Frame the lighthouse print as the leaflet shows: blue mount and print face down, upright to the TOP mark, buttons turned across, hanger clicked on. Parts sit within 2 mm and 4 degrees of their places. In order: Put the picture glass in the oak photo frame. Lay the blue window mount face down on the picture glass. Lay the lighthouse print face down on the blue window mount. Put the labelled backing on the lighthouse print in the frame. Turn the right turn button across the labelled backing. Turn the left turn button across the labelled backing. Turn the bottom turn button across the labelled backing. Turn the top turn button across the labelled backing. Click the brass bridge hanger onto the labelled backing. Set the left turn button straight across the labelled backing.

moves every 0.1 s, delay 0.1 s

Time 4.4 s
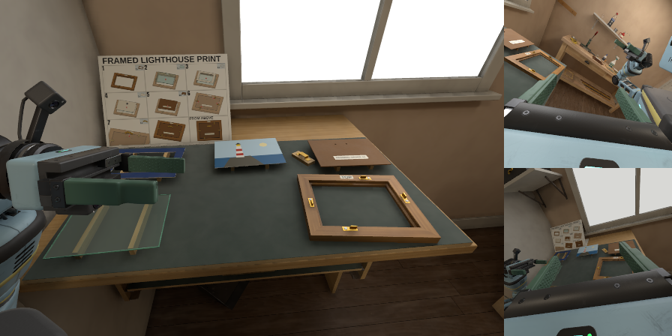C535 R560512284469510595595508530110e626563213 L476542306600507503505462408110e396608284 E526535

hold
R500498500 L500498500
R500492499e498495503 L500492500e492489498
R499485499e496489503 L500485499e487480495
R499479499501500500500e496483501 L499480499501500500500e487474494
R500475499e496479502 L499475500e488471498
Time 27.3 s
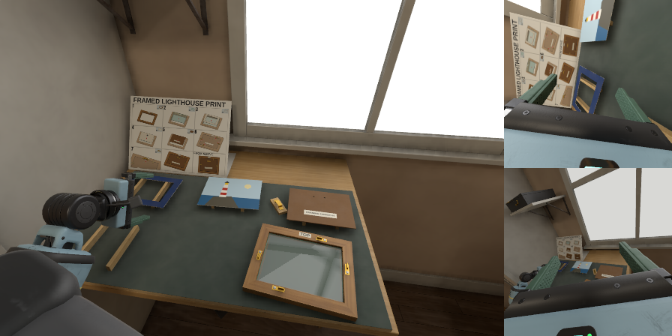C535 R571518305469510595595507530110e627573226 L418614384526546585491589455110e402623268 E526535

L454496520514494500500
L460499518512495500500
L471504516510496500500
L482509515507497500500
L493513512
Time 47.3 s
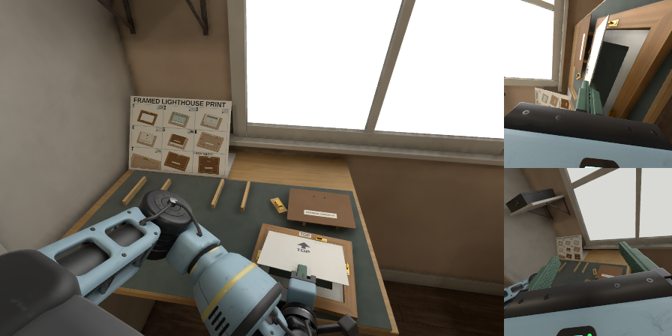C535 R571518305469510595595507530110e627573226 L528628331525532591492595469000e457585326 E526535

L500506501
L500504501
L501503501500500500528
hold
L500500500
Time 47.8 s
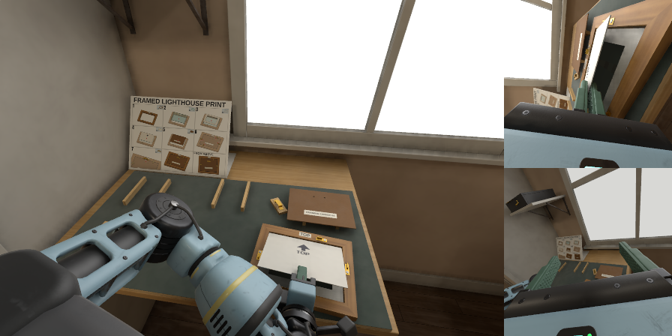C535 R571518305469510595595507530110e627573226 L528630332525532591492595469019e457585326 E526535

hold
L500500500499500500500
L500501500497500501500
L500502500494500502500
L500504501490500503500
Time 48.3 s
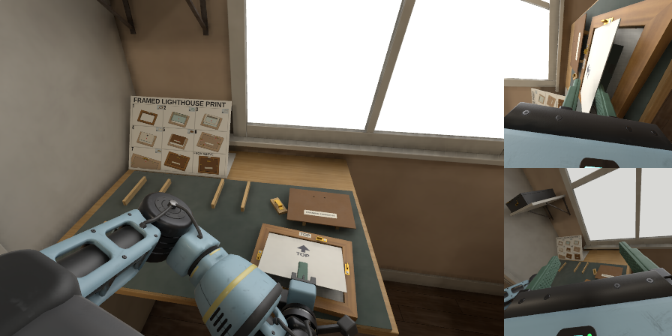C535 R571518305469510595595507530110e627573226 L528631332524539589490592463028e456585326 E526535

L500505501486500504500e496487507
L500506500483500504500e500477510
L500506499481500504500e500473510
L499506499482500505500e496480508
L499505499483500505500
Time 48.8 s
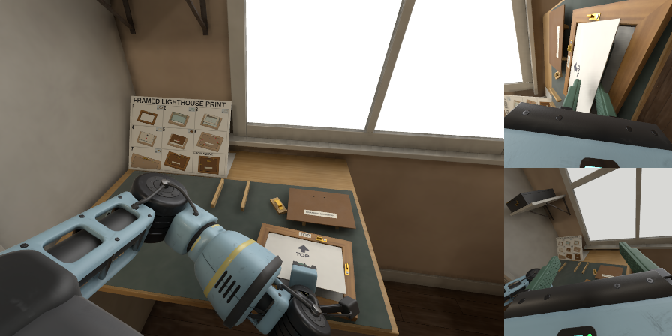C535 R571518305469510595595507530110e627573226 L528634331520567572482575436028e455575330 E526535

L499505497487500504500
L499502495492500502500
L498501493
L498500492e504495500
L498500491e507492501
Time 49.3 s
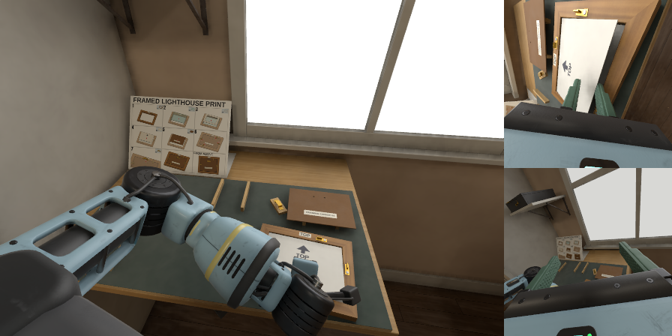C535 R571518305469510595595507530110e627573226 L527635328518574565480567429028e454573331 E526535

L498499492e506493501
L498499493e504497500
L499497495
hold
hold
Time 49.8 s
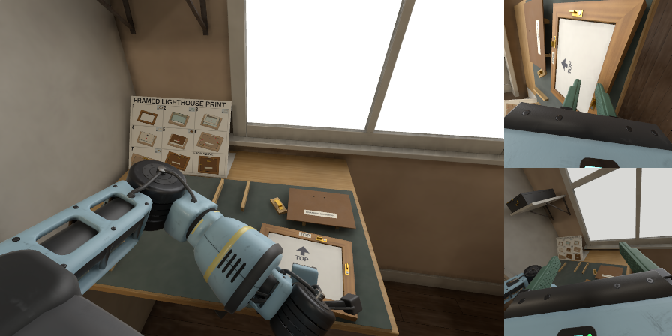C535 R571518305469510595595507530110e627573226 L527634326518574565480567429028e455571331 E526535

hold
L500496501502500500500
L500490502506500499500
L501481505511500498500e511486501
L502475509514500498540e516477502
L506474514514499498540e515479501
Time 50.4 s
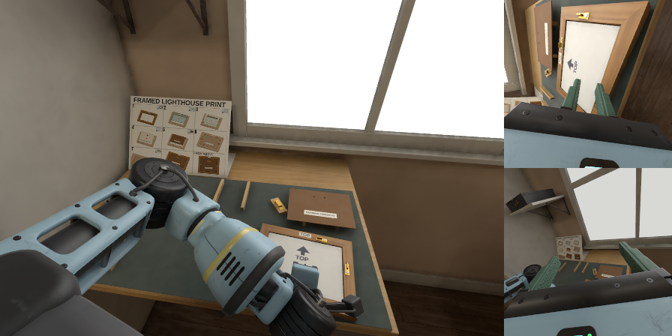C535 R571518305469510595595507530110e627573226 L527626328520564575482577439029e459565332 E526535

L510477519512499498540
L516482529507498499540
L522488537501498500540
L527491542498498500538
L529493543497498499500
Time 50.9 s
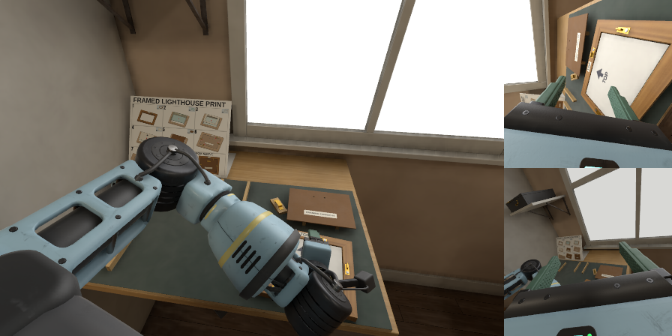C535 R571518305469510595595507530110e627573226 L537618344518556581485583446101e463558332 E526535

L530494543497498499500
L529494543496498500500
L528496542496498500500
L525499538497499499500e519498493
L519505531498499499500e519496492
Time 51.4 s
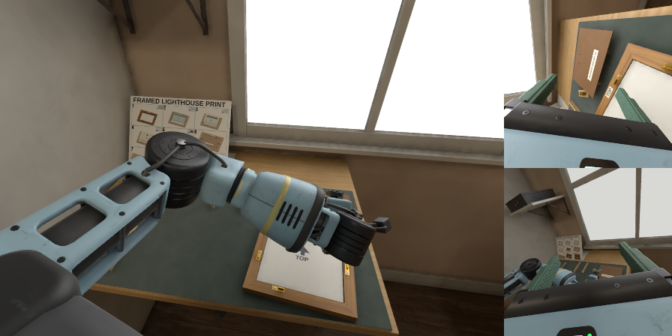C535 R571518305469510595595507530110e627573226 L551615365515560578488580441110e471557329 E526535

L513509525e516501493
L508514518499500500500
L503516512
L501512507
L501508504
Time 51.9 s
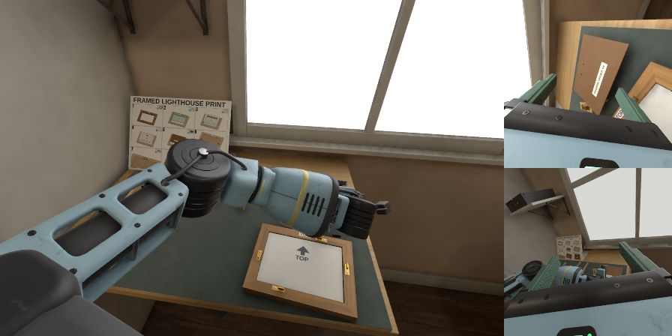C536 R571518305469510595595507530110e627573226 L556621376514562577489579439110e477560326 E526535

hold
L500502500
hold
hold
L500502502
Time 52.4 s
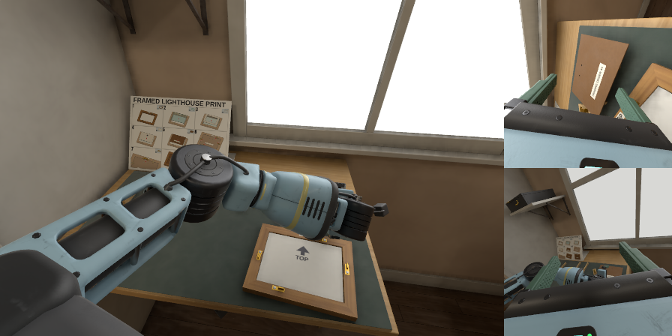C535 R571518305469510595595507530110e627573226 L556623376515562577489579439110e477560326 E526535

L500504504
L501509507
L502512510
L503513511502500499500
L503510511504500499500
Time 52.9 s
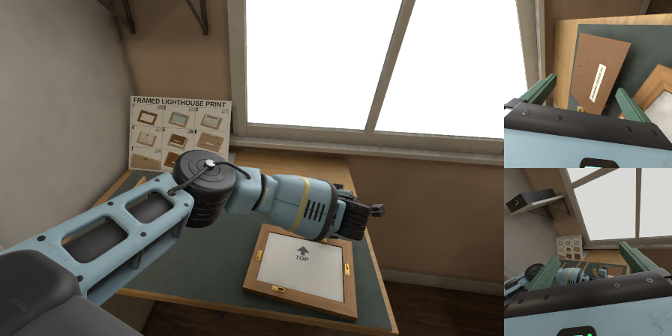C535 R571518305469510595595507530110e627573226 L557628381515561578489579440110e479564324 E526535

L502506511506500499500
L502502509509501498500
L501499505511501498500
L500498503511500498500
L500499501508500498500
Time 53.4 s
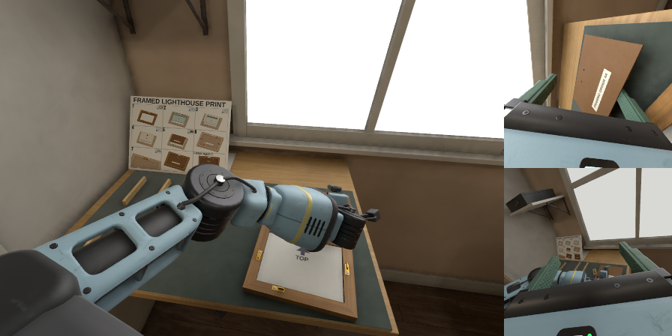C535 R571518305469510595595507530110e627573226 L558629385517547587491588454110e481568322 E526535

L500499501505500499460
L500498500503500500460
L500498500501500500460
L500495500500500500460
L500493500500500500460
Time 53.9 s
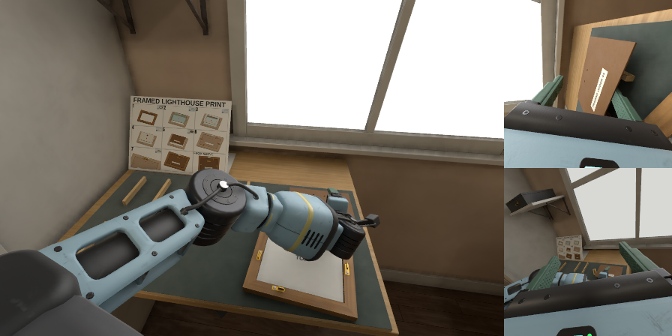C535 R571518305469510595595507530110e627573226 L558628385517542589492591459066e481569322 E526535

L500493500
L500494500
hold
hold
L500500500500500500460
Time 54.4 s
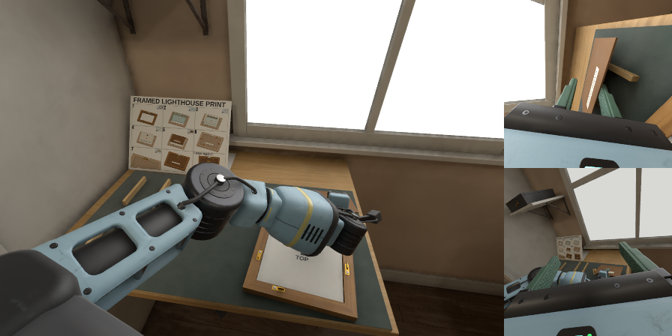C535 R571518305469510595595507530110e627573226 L558625385517542589492591459040e481567323 E526535

hold
hold
hold
hold
hold
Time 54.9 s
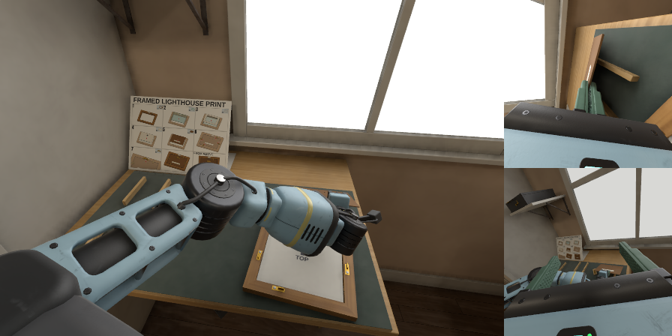C535 R571518305469510595595507530110e627573226 L558625385517542589492591458003e481567323 E526535

L499495500
L499490498
L499483496
L498480492
L495479485501500500500
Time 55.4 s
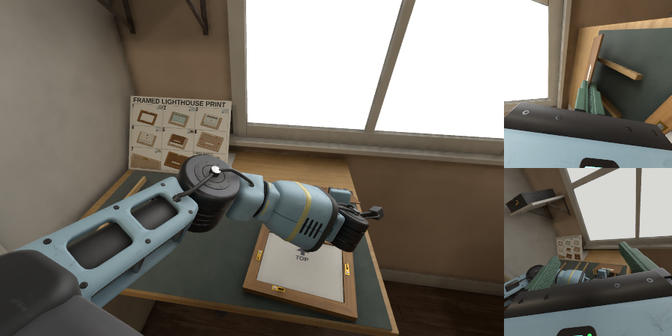C535 R571518305469510595595507530110e627573226 L557619383518542589492591458002e479562325 E526535

L491484477
L486491467502501499500
L482497460502502499500
L480500456503502500500e489494505
L479502454503501500500
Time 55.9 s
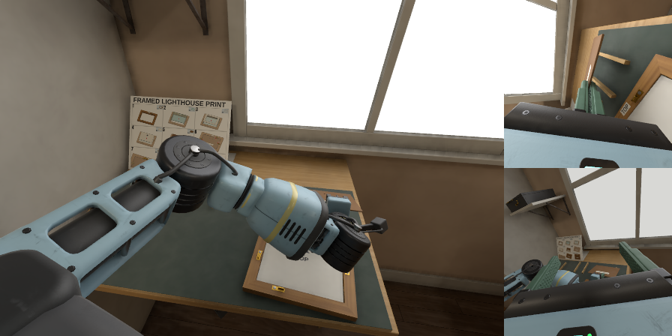C536 R571518305469510595595507530110e627573226 L548614362520538590492592462002e471557329 E526535

L479503453503501499500
L479504453502502499500
L479505454502502500500
L479506455503501500500
L482507458503501500500
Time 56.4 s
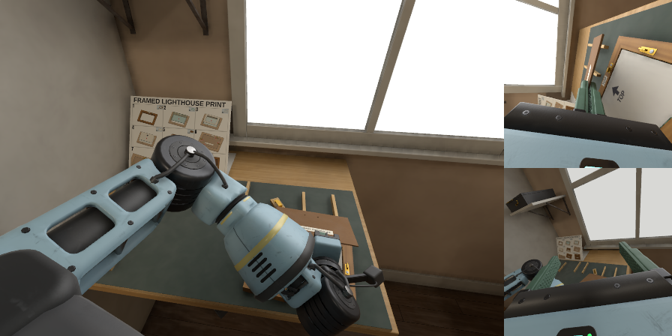C535 R571518305469510595595507530110e627573225 L538616340524535591492594466002e470560329 E526535

L485508464502501500500
L489511474501501500500
L492514484501501500500
L497514494
L500513499
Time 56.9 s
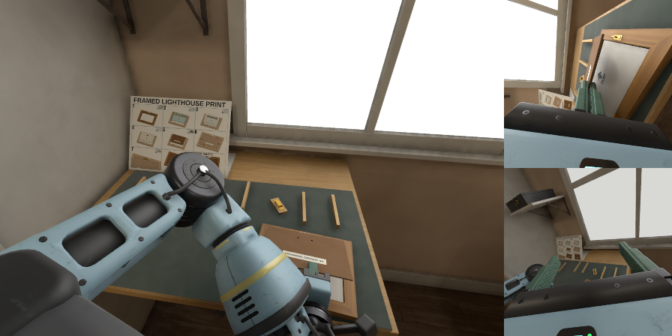C535 R571518305469510595595507530110e627573226 L532622328525533591491595469002e473566327 E526535

L500510501
L500507501
hold
hold
hold
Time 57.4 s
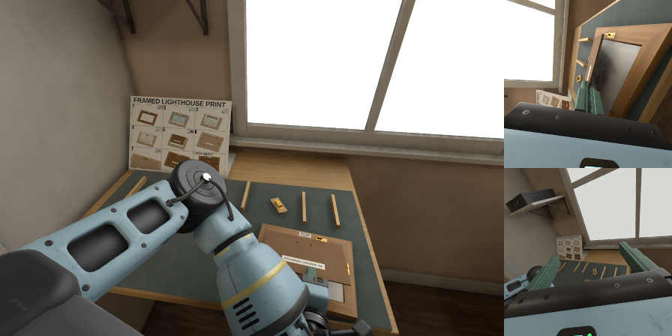C535 R571518305469510595595507530110e627573226 L532625328525533591491594468002e473568326 E526535

L500501501
L500503502501501499500
L500506502
L500507503
L501507503
L501505502500501500500
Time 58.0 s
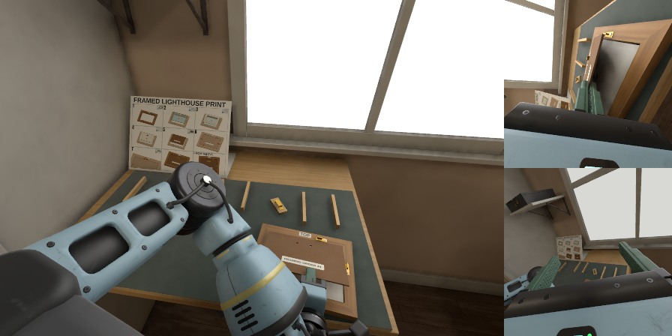C535 R571518305469510595595507530110e627573226 L533628330526532591492595469002e473569326 E526535

L500503500
L500502500500500500526
L500502500
hold
hold
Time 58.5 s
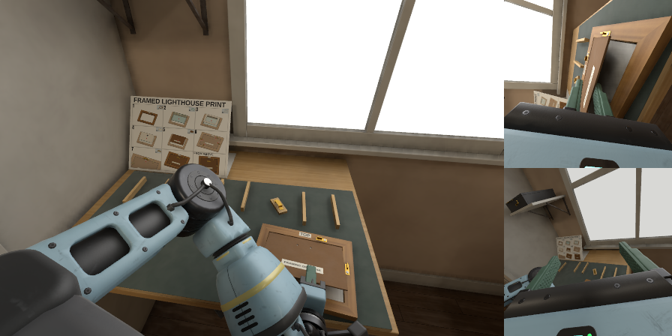C535 R571518305469510595595507530110e627573226 L533629330527532591492595469028e473570326 E526535

hold
L500500500498500500500
L500502500495500501500
L500504501490499503500
L500506501486499504500
L499506500484500505500
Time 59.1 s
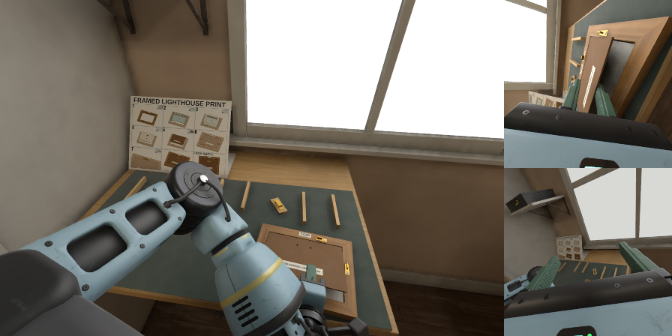C535 R571518305469510595595507530110e627573226 L533631330524545586489589456029e470568328 E526535

L499507500482500505500
L500507500482499505500
L500507499483500505500
L499505497487500504500
L499503496491500502500
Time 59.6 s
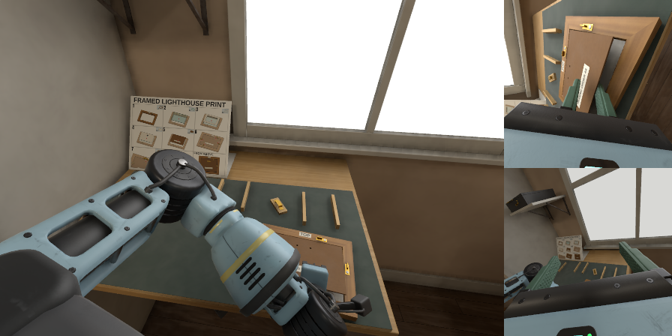C535 R571518305469510595595507530110e627573226 L532634329519571568481571432028e463565331 E526535

L499501494495500501500
L498500492
L498500492
L498499493
L499495495502500499500
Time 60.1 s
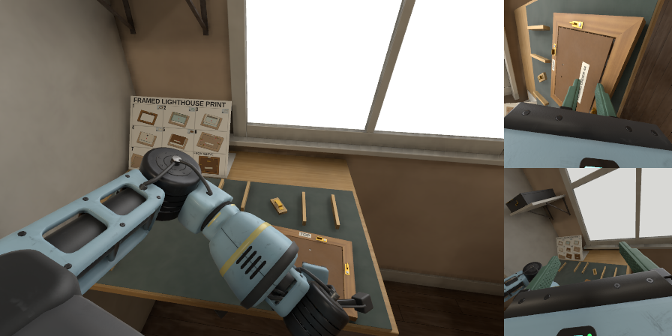C535 R571518305469510595595507530110e627573226 L531635326518574565481567429028e463565331 E526535

L500490497505500499500
L500482501509500499500
L500474505514500498500
L501469507517500498500
L501469507517500498500
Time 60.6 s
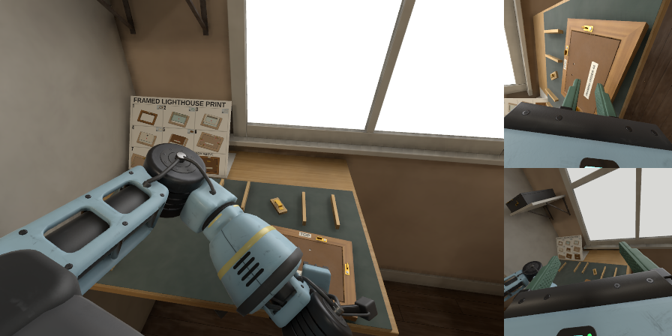C535 R571518305469510595595507530110e627573226 L531624327520559578483581443028e467560330 E526535

L501472505515500498500
L501479504512500498500
L500488502507500499500
hold
hold
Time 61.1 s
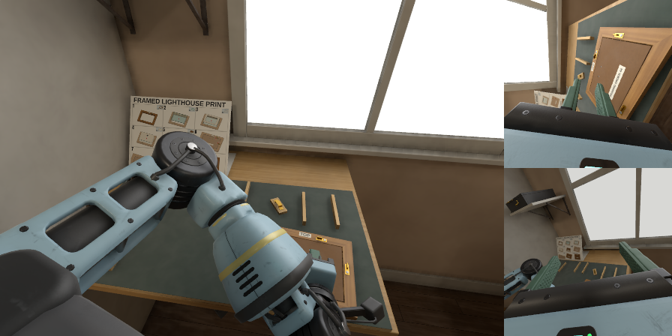C535 R571518305469510595595507530110e627573226 L531614328522544587485590459028e470556329 E526535

hold
B502498500
B508493500
B516485500
B524478500
B530472500
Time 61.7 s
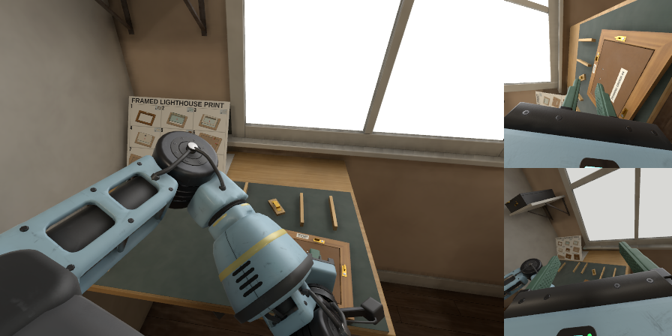C535 R571518305469510595595507530110e628573226 L532614328522544587485590459028e471557330 E526535

B533469500
B534468500
B532470500
B528474500
B522480500
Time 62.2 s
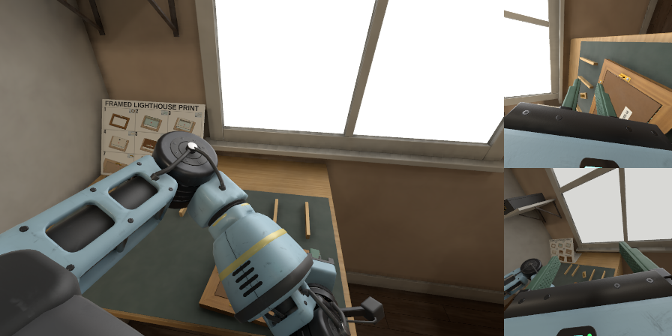C536 R571518305469510595595507530110e628573226 L531614328522544587485590459028e472556330 E526535

B514488500
B505495500
L497499499
hold
hold
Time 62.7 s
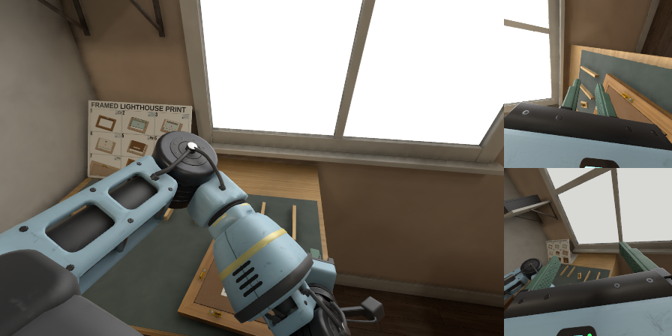C535 R571518305469510595595507530110e627573226 L532614328522544587485590459028e471557329 E526535

hold
hold
hold
hold
E502509
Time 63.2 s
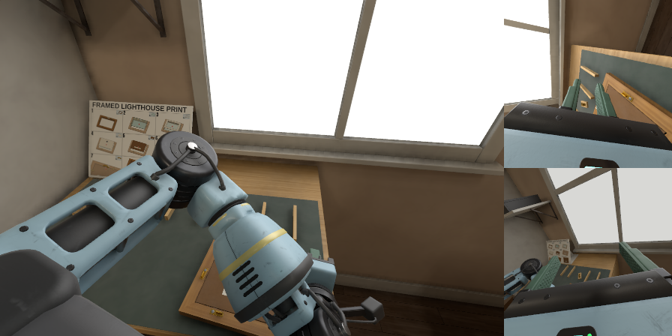C535 R571518305469510595595507530110e627573226 L532614328522544587485590459028e471556329 E526535

E508532
E516561
E521583
E521584
E516562
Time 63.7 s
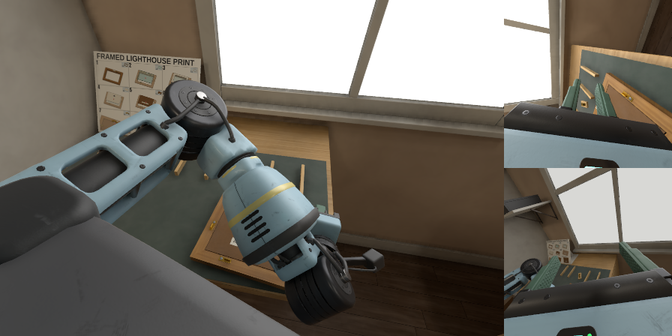C550 R575513303475510596597507524110e627568220 L538609329527544586482590460028e477551334 E530550

hold
hold
hold
hold
hold
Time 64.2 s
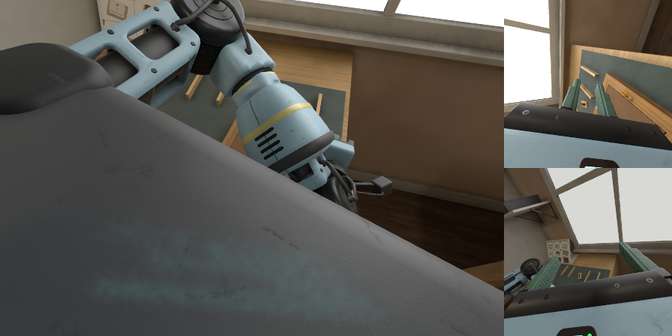C560 R579510302480510597598507520110e626565217 L542606329531544584481590460028e482548337 E532559

hold
L500501500498499499486
L499502500494497497500
L498504501489494493500
L497506501485492490500
L496509500479488488500
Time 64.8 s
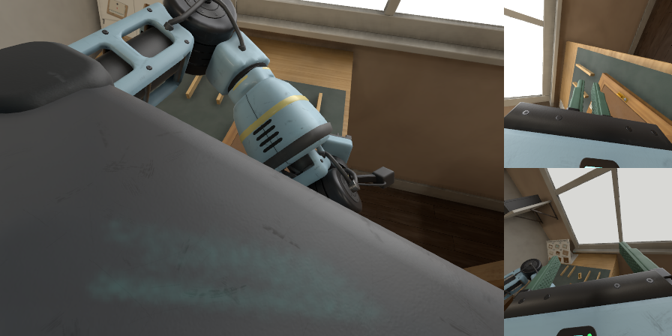C560 R579510302480510597598507520110e626565217 L541608329529554579493584446014e477551339 E532559

L496509501475484487500
L496510501474481487500
L496510500474479487500
L495510499474477489500
L495509500475475491500
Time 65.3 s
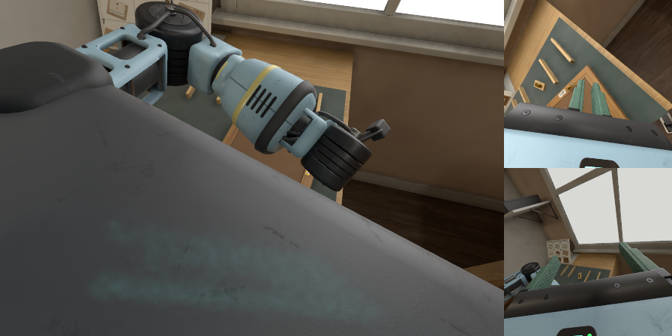C560 R579510302480510597598507520110e626565217 L539613329519583552539542418014e464560342 E532559

L495509499476474493500
L495509499476473495500
L495508499477472497500
L495507499478472499500
L495508499480473500500
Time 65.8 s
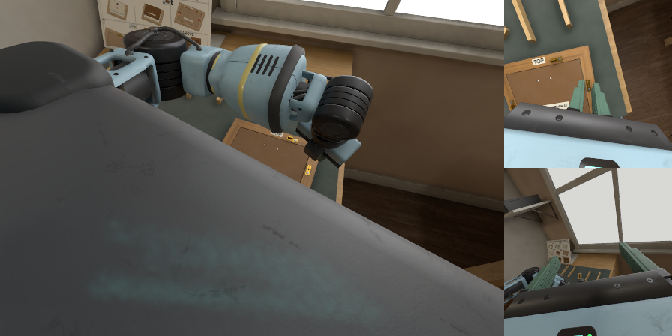C560 R579510302480510597598507520110e626565217 L536617329507597521577508436014e459568341 E532559

L495509499482475502500
L496510499486481503500
L498511499491487502500
L499512499496493501500
L500511500
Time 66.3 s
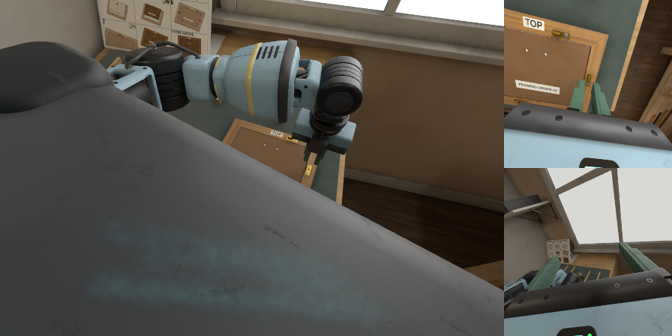C560 R579510302480510597598507520110e626565217 L535623328500600500593500463014e458573339 E532559

L500509500
L500506500
hold
hold
hold
L500502500
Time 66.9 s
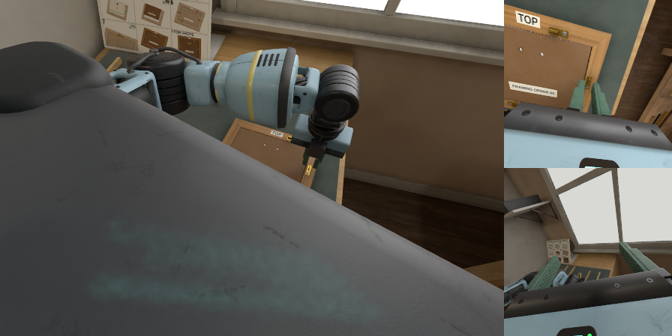C560 R579510302480510597598507520110e626565217 L535626328500600500593500463014e458574339 E532559

L500505499
L499508497
L499510496
L500509497499500501500
L500506498499500501486
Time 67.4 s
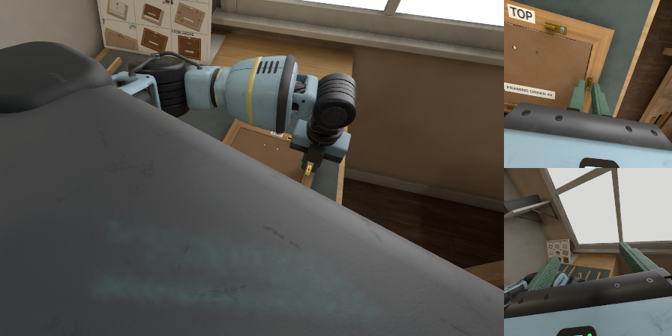C560 R579510302480510597598507520110e626565217 L535630327500600500593500463014e458576338 E532559

L500502499500500500500
hold
hold
L500500500500499500500
L499500500500493500500
L498500501500485500500
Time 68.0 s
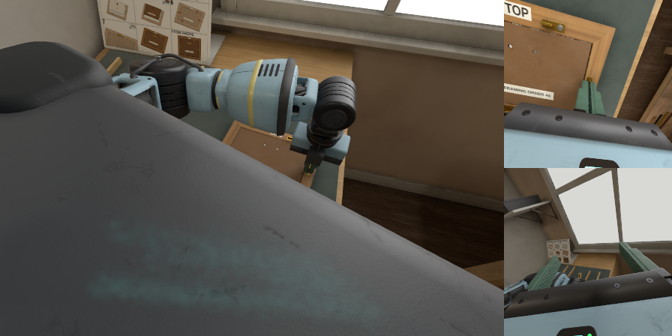C560 R579510302480510597598507520110e626565217 L534630327500600500594500467002e458576337 E532559

L496500501500473500500
L494500501500462500500
L494500499500456501500
L494500499500454501500
L494500497500453501500
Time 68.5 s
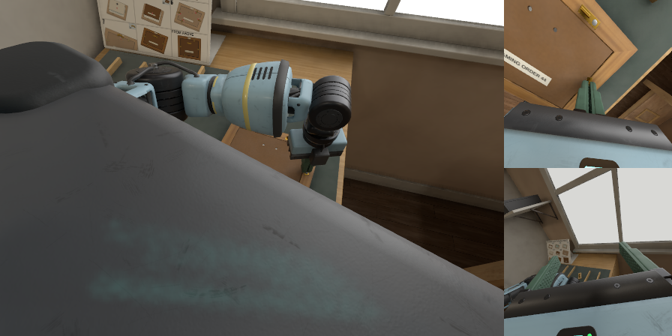C560 R579510302480510597598507520110e626565217 L532630327500600500594500533002e456581336 E532559

L494500496500453501500
L495500495500454500500
L497500495500458500500
L498500496500468500500
L499500498500479500500
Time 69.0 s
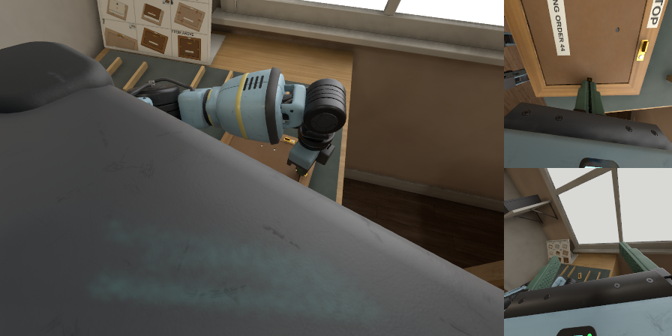C560 R579510302480510597598507520110e626565217 L530630325500600500544500590002e454587332 E532559

L499500498499489500500
L500500499499496500512
hold
L500500500500500500500
hold
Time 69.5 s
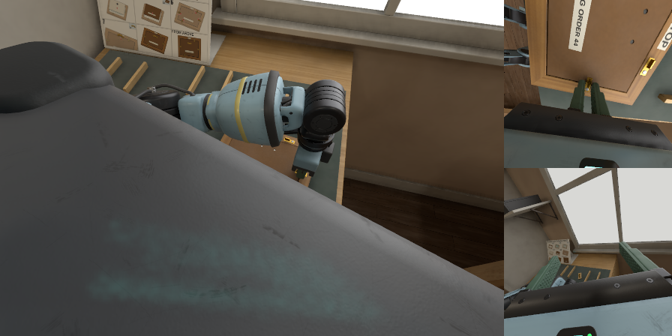C560 R579510302480510597598507520110e626565217 L530630325500600500535500594014e454588332 E532559

hold
L500497500
L500494500500501500500
L497491501500503500500e498492506
L492489502500507500500e492484511
L481491506500517500500e480480514
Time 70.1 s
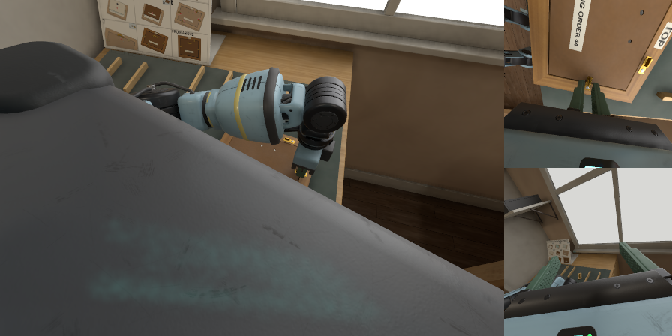C560 R579510302480510597598507520110e626565217 L528627325500600500540500592014e452584334 E532559

L470495509500527500500e469482512
L461499512499535500500
L456500513499540500500
L454500514500542500500
L454500514500542500500
